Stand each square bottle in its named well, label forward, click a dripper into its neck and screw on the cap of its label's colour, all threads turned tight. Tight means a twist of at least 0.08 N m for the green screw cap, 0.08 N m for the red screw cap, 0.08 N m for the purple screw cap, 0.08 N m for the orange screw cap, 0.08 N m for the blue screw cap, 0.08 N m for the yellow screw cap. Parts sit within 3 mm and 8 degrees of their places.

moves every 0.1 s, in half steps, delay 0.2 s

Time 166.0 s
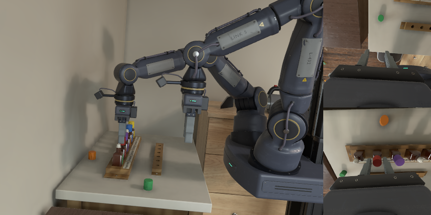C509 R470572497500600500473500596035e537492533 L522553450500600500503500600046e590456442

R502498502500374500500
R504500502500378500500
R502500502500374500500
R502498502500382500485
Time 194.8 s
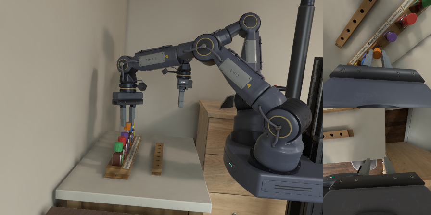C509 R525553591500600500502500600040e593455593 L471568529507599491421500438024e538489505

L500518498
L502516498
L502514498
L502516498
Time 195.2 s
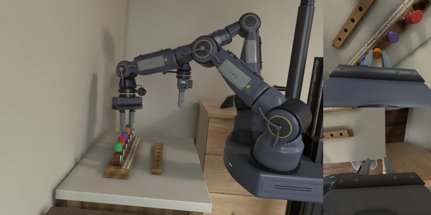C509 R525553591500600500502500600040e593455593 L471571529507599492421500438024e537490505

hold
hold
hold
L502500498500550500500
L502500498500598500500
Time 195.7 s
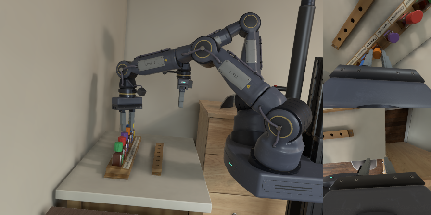C509 R525553590500600500502500600040e593455592 L471571529507599492421500438024e537491505

L502500498500624502500
L502500498502628502500
L502500498502628500500
L502500498500626500500
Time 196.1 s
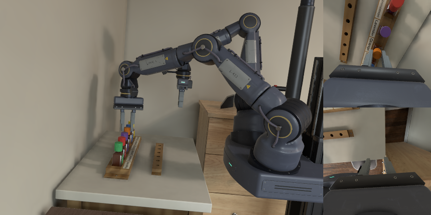C509 R525553591500600500503500600040e593455593 L471571529500599489400500499024e538486502

L500500498500626500500
L502500498500626500500
L502500500500624500500
L502500500500626500500
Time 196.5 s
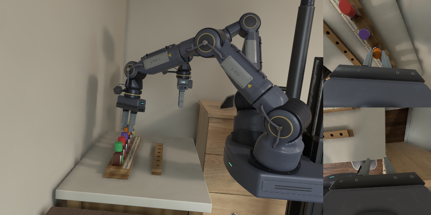C509 R525553591500600500502500600040e593455593 L471571529492599493437500578024e538482494

L502500500500626498500
L502500500500626498500
L504500498500626500500
L504500498500624500500
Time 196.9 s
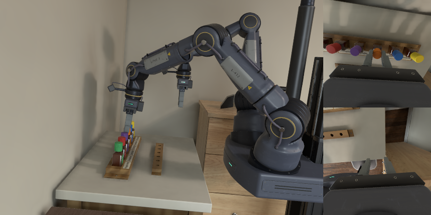C509 R525553590500600500502500600040e593455593 L471572529489599502522500598024e535482484

L504500498500626500500
L504500498500628498500
L504500498500628500500
L504500498500626500500
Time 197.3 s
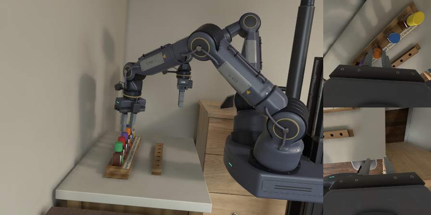C509 R525553590500600500503500600040e593455593 L471572529495599510589501545024e530486476

L504500498498626500500
L502500498498624500500
L502500498500626500500
L502500498500626500500
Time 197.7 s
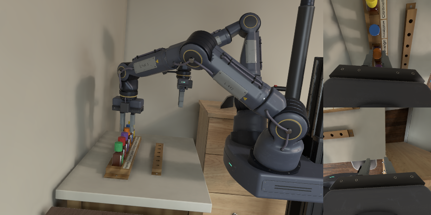C509 R525553590500600500503500600040e593455593 L471572529504599509591500459024e525493473

L502500498500624500500
L502500496500626502500
L502500496500626502500
L500500496500616500510
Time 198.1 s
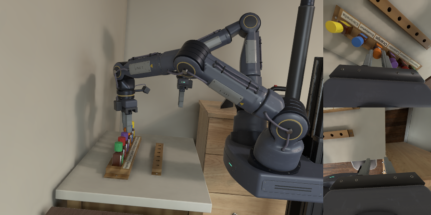C509 R525553590500600500502500600040e593455593 L472572529510599503525500403024e522499475

L500500498500578500500
L502498498500530500500
hold
hold
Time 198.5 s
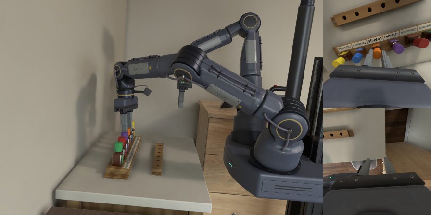C509 R525553590500600500502500600040e593455593 L471572529510599496460500408024e521501477

hold
L502498500500492502500
L502500500500450502500e499502492
L502498500500406500500
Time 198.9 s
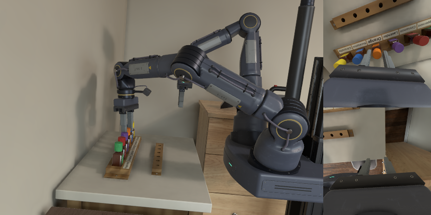C509 R525553590500600500502500600040e593455593 L472572529510599496460500408034e521501477

L500498498502380500500
L500498498502374500500
L502498498500372500500
L502498500500376500500
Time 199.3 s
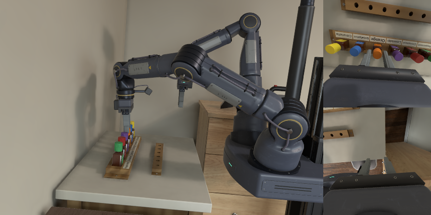C509 R525553590500600500502500600040e593455593 L471572529510600503524500403034e522498474

L502498500500374500500
L502498498502376500500
L502498498502374500500
L502498498500376498500
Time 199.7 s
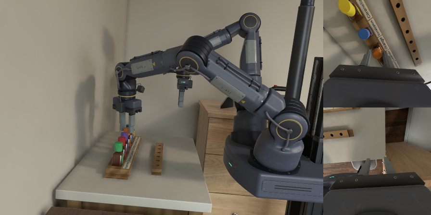C509 R525553590500600500503500600040e593455593 L471572529504599509591500458034e526492473

L500498500500374498500
L500498500500376500500
L502498498500374500500
L502498496500376500500
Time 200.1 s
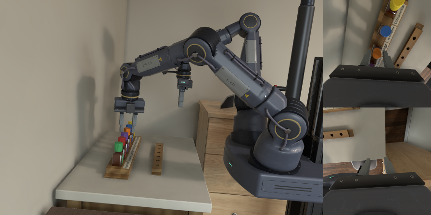C509 R525553590500600500503500600040e593455593 L471572529495599509589500545034e531485478

L500498498500374500500
L502500498500376500500
L502498498500376500500
L502498498500382500486
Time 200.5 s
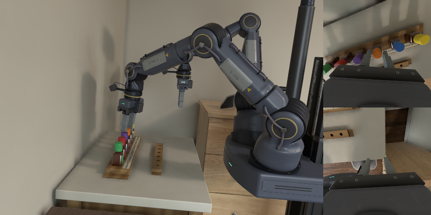C509 R525553590500600500502500600040e593455593 L471572529490599502522500598034e536482487

L502498498500424500500
hold
hold
hold
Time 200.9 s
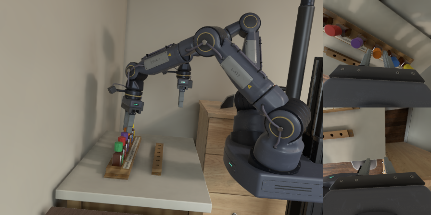C509 R525553591500600500502500600040e593455593 L471572529491599495456500590034e538482494

hold
hold
L502498498500500500495
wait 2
L502500498500548500500e490498473
L502500498500598500500
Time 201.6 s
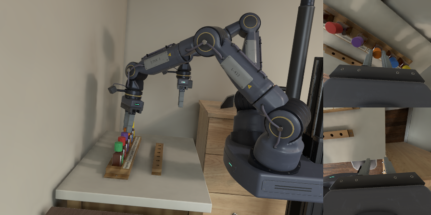C509 R525553590500600500502500600040e593455593 L471572529491599495456500590025e538482494

L502500498502622500500
L502500498500624500500
L502500498500626500500
L502500498500626500500
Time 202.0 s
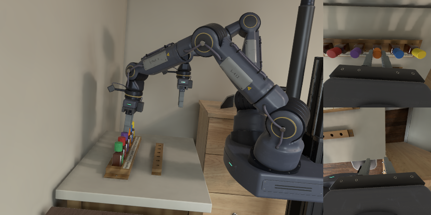C509 R525553590500600500502500600040e593455592 L471572529490599504532500595025e534482484

L502500498500628500500
L502500500500626502500
L504500500500624502500
L504500498500624500500
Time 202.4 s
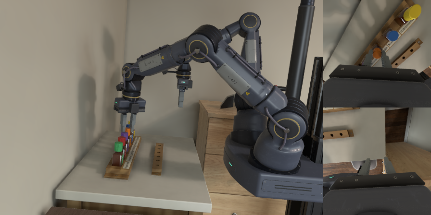C509 R525553590500600500503500600040e593455592 L471572529496599510594500535025e529487475

L502500498500624500500
L502500498500626500500
L504498498500624500500
L504498498500626500500
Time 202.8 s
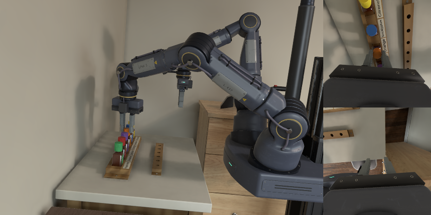C509 R525553590500600500503500600040e593455593 L471572529505599509586500449025e524494473

L502500498500626500500
L502500498500626500500
L502500498500626500500
L504498496500616500500
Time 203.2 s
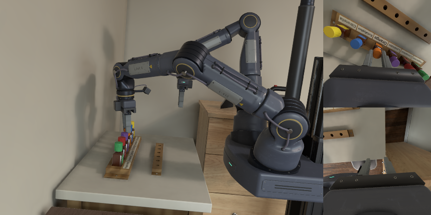C509 R525553590500600500503500600040e593455593 L471572529510599501514500401025e521500475

L504498496500578500500
L502498498500534500500
hold
hold
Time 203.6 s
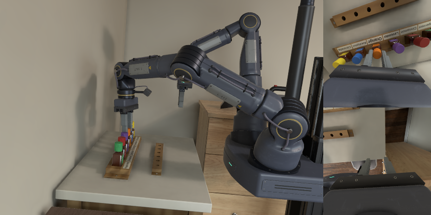C509 R525553590500600500502500600040e593455593 L472572529510599496460500408025e521501477

L502500498500500500511
hold
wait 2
L502498498
hold
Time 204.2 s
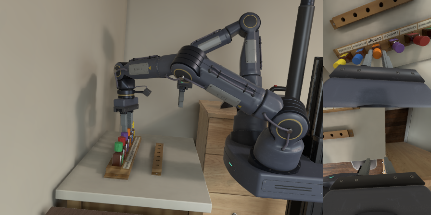C509 R525553590500600500502500600040e593455592 L472572529510599496460500408036e521502477

L502498498502500500504
hold
L500496498
L502484498
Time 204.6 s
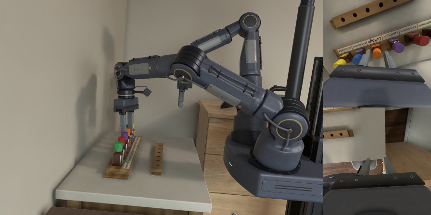C509 R525553590500600500502500600040e593455593 L472572529510599496460500408040e521501476

L504466498
L508432499
L518404499e518466497
L546404499e525450482
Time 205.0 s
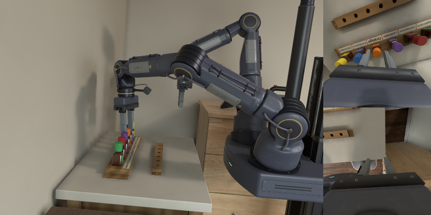C509 R525553590500600500502500600040e593455593 L472568529510599496460501408040e522499476

L575426495e533442464
L591456494e535442456
L591484494e531454460
L568502497e520472473
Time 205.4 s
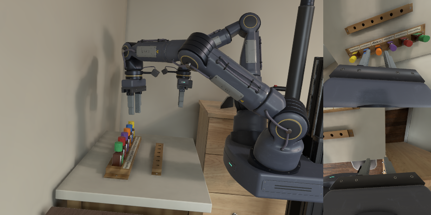C509 R525553590500600500502500600040e593455593 L482551529509600496460500409040e529487470

L540506497e509486487
L516506499500500500500e502498496
L506502498
hold
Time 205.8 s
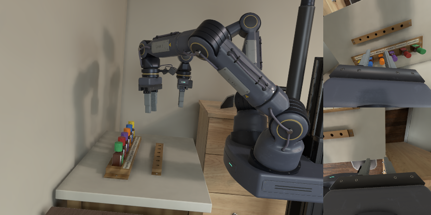C509 R525553590500600500502500600040e593455592 L494551528509599496460500408040e532483466

hold
hold
hold
hold
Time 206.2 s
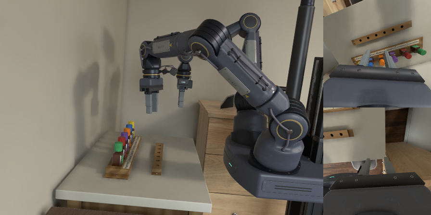C509 R525553590500600500503500600040e593455593 L494551528509600496460500409040e532483466

hold
hold
hold
hold
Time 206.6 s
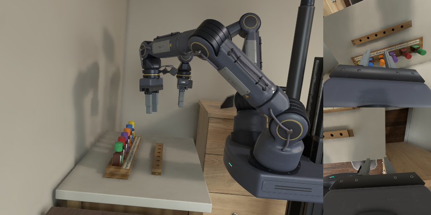C509 R525553590500600500502500600040e593455593 L494551528509599496460500409040e532483466

hold
hold
hold
hold
